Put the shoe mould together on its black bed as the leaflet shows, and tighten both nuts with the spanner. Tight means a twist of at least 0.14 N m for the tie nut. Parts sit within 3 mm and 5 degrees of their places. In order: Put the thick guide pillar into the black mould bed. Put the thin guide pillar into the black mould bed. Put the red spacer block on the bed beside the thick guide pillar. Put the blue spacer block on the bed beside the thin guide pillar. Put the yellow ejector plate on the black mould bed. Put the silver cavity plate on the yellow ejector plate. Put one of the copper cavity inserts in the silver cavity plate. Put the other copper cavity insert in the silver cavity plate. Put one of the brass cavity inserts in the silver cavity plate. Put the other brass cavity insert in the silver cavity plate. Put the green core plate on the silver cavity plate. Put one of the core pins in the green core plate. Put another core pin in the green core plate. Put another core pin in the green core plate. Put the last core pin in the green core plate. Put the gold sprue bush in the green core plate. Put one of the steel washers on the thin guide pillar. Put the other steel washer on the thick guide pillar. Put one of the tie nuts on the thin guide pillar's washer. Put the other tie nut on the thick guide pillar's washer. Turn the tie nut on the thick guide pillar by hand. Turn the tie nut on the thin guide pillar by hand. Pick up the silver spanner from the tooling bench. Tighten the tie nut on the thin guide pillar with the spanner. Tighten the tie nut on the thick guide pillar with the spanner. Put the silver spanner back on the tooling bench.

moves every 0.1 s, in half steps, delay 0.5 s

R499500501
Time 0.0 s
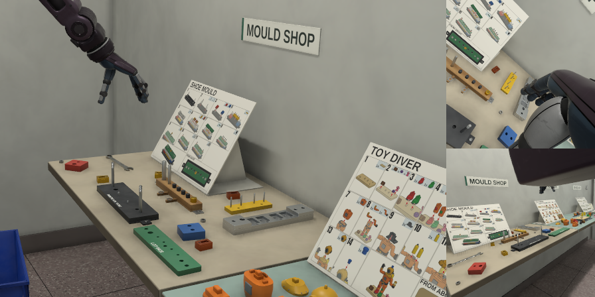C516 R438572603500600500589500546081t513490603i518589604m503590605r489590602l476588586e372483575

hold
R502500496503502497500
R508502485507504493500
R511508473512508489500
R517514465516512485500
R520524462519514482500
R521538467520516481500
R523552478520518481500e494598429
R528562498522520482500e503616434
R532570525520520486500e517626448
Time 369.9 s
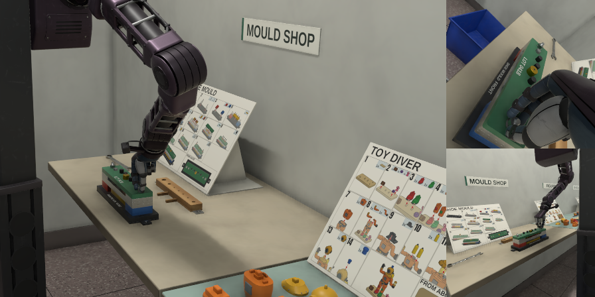C516 R448630610500600500472500596006t511528605i520546606m505547605r492534550l482533545e471546538

R500500503499612499500t504514496i499497499r499501499l500501499e305548544
R499500501499570499500
hold
Ri498494498m500493497r500501500
hold
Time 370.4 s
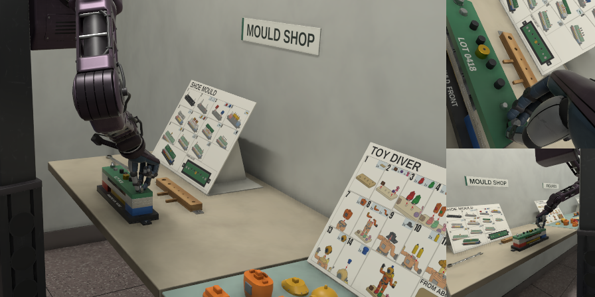C516 R448630610500600500572500569005t511528604i520545605m505547605r492535548l482534543e427559531

R498500504500502500500
hold
R498500504499498501500t501508497i499495498m500496498
R498498504499490501500t500502499i500499499m500499499
R498496504500480500500t500499500i500502500m500501500
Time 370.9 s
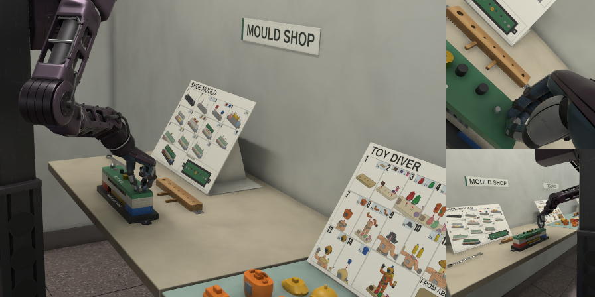C516 R448630610500600500585500553005t513529605i520547606m505547605r491536547l482535543e412562536

R498494504500466500500t500497500i500504500m500503500
R498494504500448500500t500495500i500506500m500505500
R498496504500420500500t500495500i499507500m500505500r500500503l500499501
R498500504500394500500t500498500i499504500r500498505l501498504
R500502503499384501500m500501500r500499503l500499503
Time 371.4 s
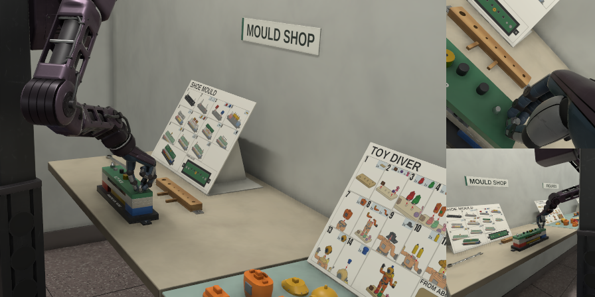C516 R448629610500600500582500558008t512528604i521548606m505549605r492536547l482535543e415562535

R501502499499384501500t500501500r500498503l500499505
R503502494499398501500r500498503e644446554
R503504494499410501500t500501500e604460556
R501504499500416500500r500500502l501500502e583474559
R501502501500418500500e570480563
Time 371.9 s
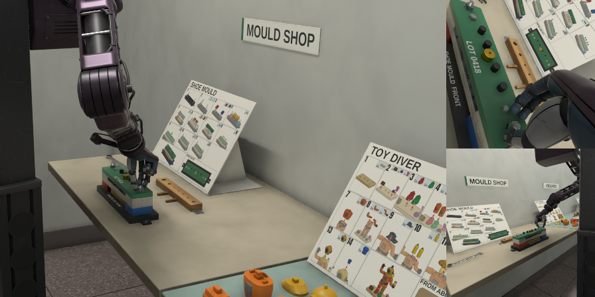C516 R447629611501600500519500598018t512524604i520554606m505555605r492535551l482534546e452552531

R501502501499418501500r500501501
R500500503499432501500
R498498504500462503500r500500501
hold
R496500501500498500500
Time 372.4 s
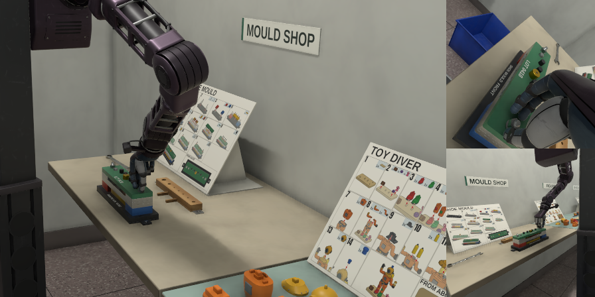C516 R448630610501600500441501581017t513524605i519554605m505554605r492533554l482533550e479543545

hold
hold
Rt500505500i500495500m500495500
hold
Rt500505500i500494500m500495500
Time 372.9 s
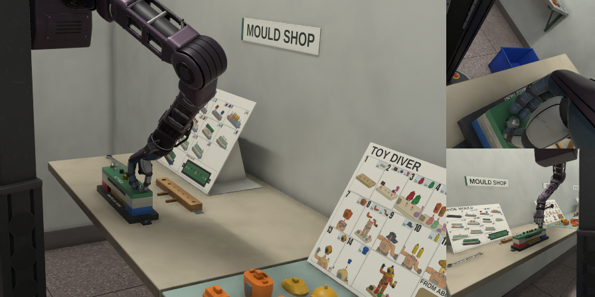C516 R448630610500600500419500559017t513525604i519554605m505554605r492533556l482533550e485542552

Rt500500499i500494500m500495500
Ri500494500m500495500
Rt500504499i500498499m500499499
Rt501510498i499498498m500498498r500500499l500500499
Rt502515496i499496497m500497497r500500497l500500498
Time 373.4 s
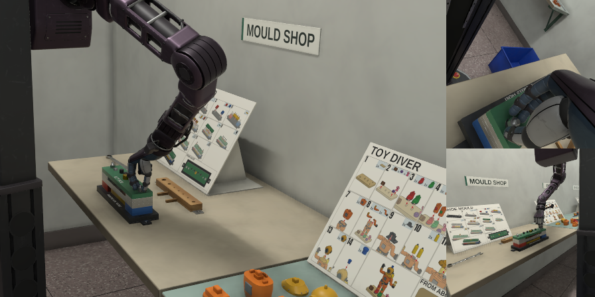C516 R448630610500600500419500559010t512527605i520550606m505549605r492533556l482533550e485542552

R499498501500504500500t502516496i499495498m500495498
R497498503500526500500t502514496i499494498l500500498
R496498504500552500500t502513496m499495498r500500498l500500498
R496500504500570500500r500500498
R494500503500578500500t503513496r500500498l501500498
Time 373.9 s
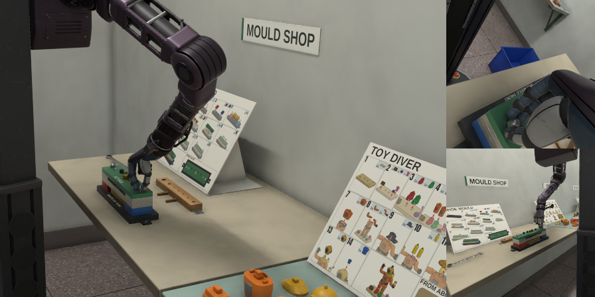C516 R448630610500600500419500559008t512527604i520548605m505548605r492533554l482533549e485542552

R493498504500586500500e417526432
R494498505500592500500r500500498l500501498e397534435
R496498507503600500500e366544436
R497498506501604499500
R497498506501606499500i499496499m500498499r500501498l500501498
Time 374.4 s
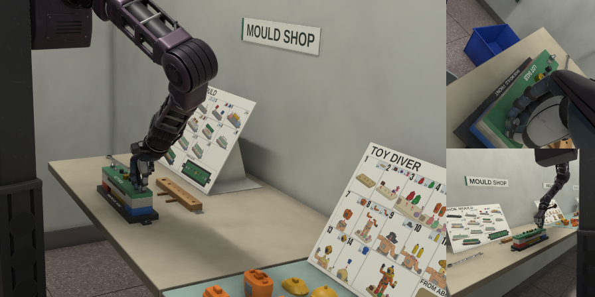C516 R448630610500600499453501588006t511528605i520547605m505546605r492533551l482533546e476544543

R498498504501608499500
R500500503499592499500
R499500501499552499500t505515495m500496498r500501499
R500500503499518499500m500494497
Rt501510497i499496498m500491496r499501500
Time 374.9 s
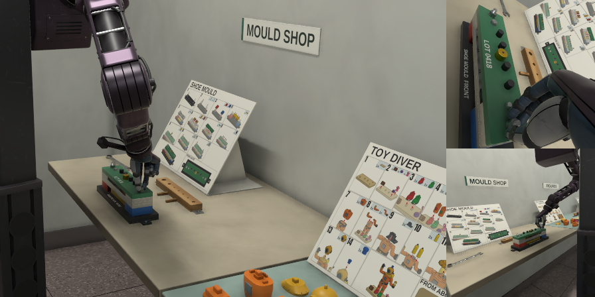C516 R448630611499600500537500593007t511527605i520546605m505547605r492533549l482535544e441555530

Rt499507498r499501500
Ri499497499m500493497
R501500501500494500500t499503499i500499500m500498499
R501498501500486500500t500500499i500501500m500501500r501499500
R501496501500470500500t500498500i500503500m500503500
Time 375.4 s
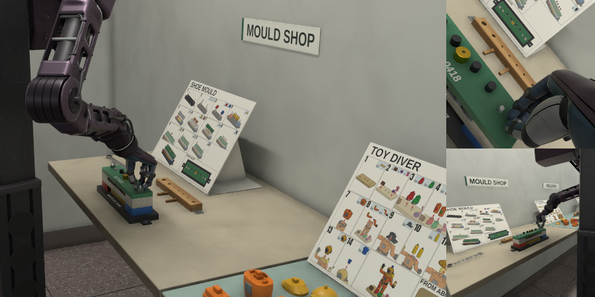C516 R447629611500600500572500569003t516531604i519545605m504549605r492535547l482535543e417561533

R500496503500454500500t500496500i500504500m500505500
R498496504500428500500i500504500
R497498506500404500500
R498500504499392501500t498499500i500504500r500500502l500499503
R501500499499390501500t498499500r499500504e681440555
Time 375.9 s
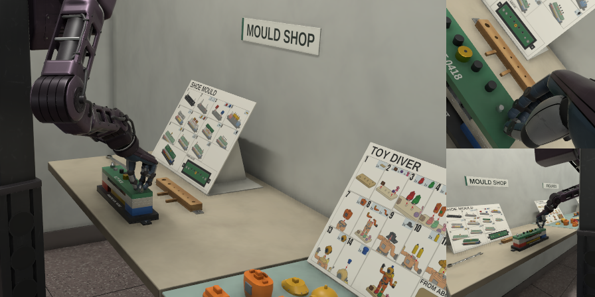C516 R448629611500600500561500579007t516529604i519547605m504551606r492535547l482535543e422559531

R503500497499402501500t498499500r499499504l500498505
R503498497500416500500t498499500
R501498499500426500500r500500502l501499502
R500500500499424501500t498499500r500500502l501500501e573474574
R500500500499418501500m501500499l500500501
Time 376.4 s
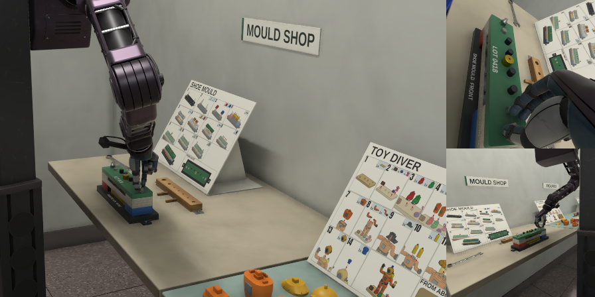C516 R447629611500600500487500599015t515526604i520553605m504554606r492534549l482534545e464548535

R499500501499412501500r500500502l500500501
R497498503500400500500l500500501
R496500504500390500500i500501500r500500502
R497502503499386501500l500500501
R498504504497386500500
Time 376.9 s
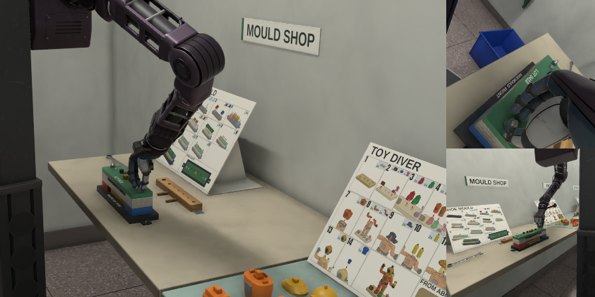C516 R448629610501600500425501567017t513525604i520553605m505554605r492534553l482533548e486540552

R497504503497386500500
R498502504497396500500e503516593
R500500503500434500500
R500500503500474500500
hold
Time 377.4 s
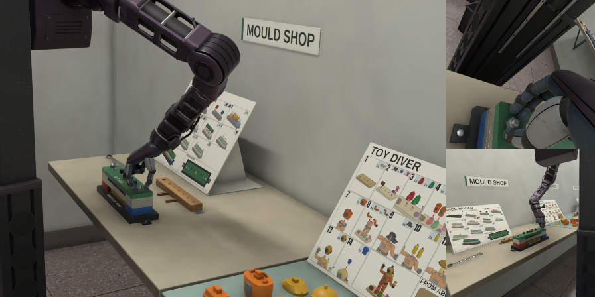C516 R448629610501600501402501479017t512524604i520554605m505554605r492533555l482533550e492543573

hold
hold
hold
R496498501
hold
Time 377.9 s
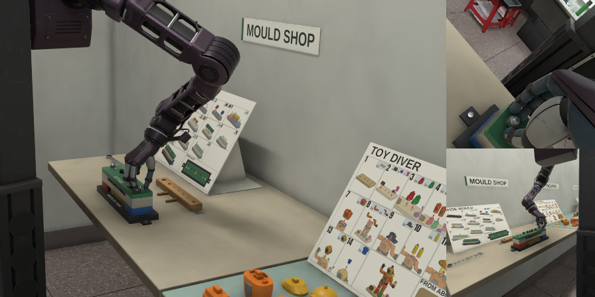C516 R448630610500600500424500435017t512524604i520554605m505554605r492533555l482533550e493545585

hold
R497500500
Rt500504500i500496500m500496500
hold
Rt500504500i500496500m500496500
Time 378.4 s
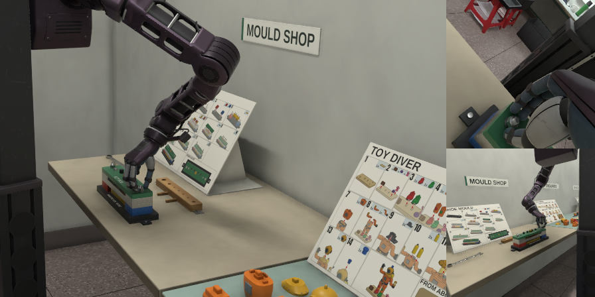C516 R448629610500600500424500435017t512524604i520554605m505554605r492533555l482533550e493545585

Rt500499500i500495500m500496500
Rm500496500
Ri500495500m500496500
Ri500500499m500495500
Rt500503500i500499500m500499500
Rt501508498i499497499m500499499r500500499l501500499
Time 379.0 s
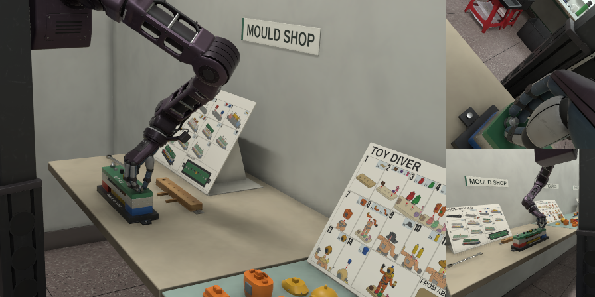C516 R448629610500600500424500435011t512526605i520550605m505549605r492533555l482533550e493546585

Rt501512496i499494498m499497497r500500497l501500498
R499500501499516499500t501509498i499496499
R497500500499542499500i499495498m500495498l501500498
R497500500500572500500t501508498i499494498r500500498l501500498
R497500500500596500500m500496499r500500498
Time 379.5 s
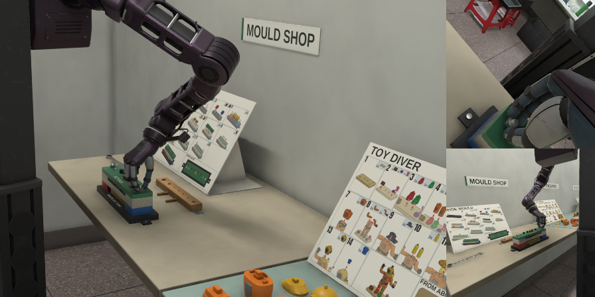C516 R448629610500600500424500435009t512526605i520547606m506547605r492533555l482533550e493546585

R497500500500608500500t501510497r500500498l500500498
R497500500500612500500t502512497m499495498r500500498l500500498e488478415
R496500501500610500500t503513496r500500498
R496500501501606499500m500494497r500500498l500501498
R496498501501598499500r500501498
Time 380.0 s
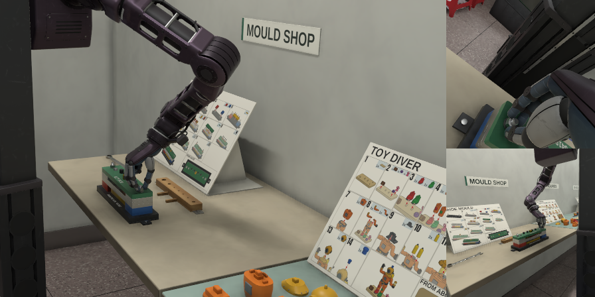C516 R448629610501600499403500475007t512526604i520546605m506546605r492533552l483533547e492544574

R494498503501590501500
R493500501501582501500
R493498501501582499500e429524427
R493498501501586499500e420526432
R494498503501592499500t505512497m499494498r500501499l500501499e407532439
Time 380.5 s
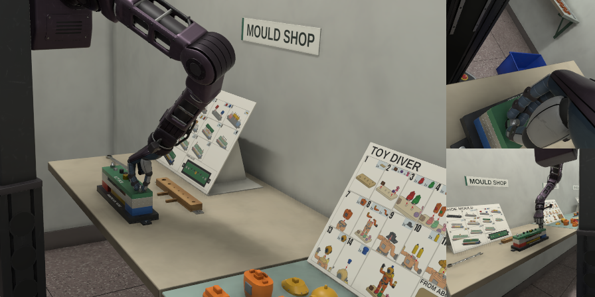C516 R448630610501600499424502565006t511528604i520545605m505546605r492533549l482534544e487540554

R493498504503600500500
R494498505501608499500
R497500503501612499500m500493496r499501500e320560469
R496500501499606499500
R497500500499568499500t505512496m500494496
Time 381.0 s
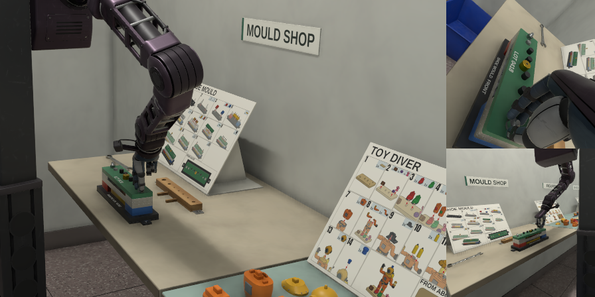C516 R448630611500600499490501600006t510527604i520544605m505547605r492534548l482534543e468547537

hold
Rt504509497r500501499
R499502501t501506498m500490495
Rt498505498i499497499m500493497
R496502501500496500500t499503499i500499499m500496498
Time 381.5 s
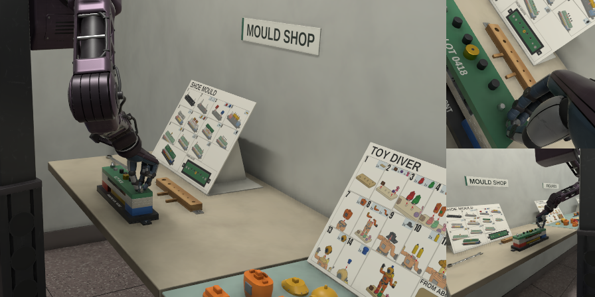C516 R448629610500600500569500573005t512529604i520545605m505549606r491535547l482535543e431559531

R496502501500488500500t499500500i500501500m499500500r500499500
R497500503499474501500t500498500i500503500m500502500
R497496503497458500500t500495500i500505500m500504499
R498496504500436500500m500503499
R498498504500414500500t500498500m500502500
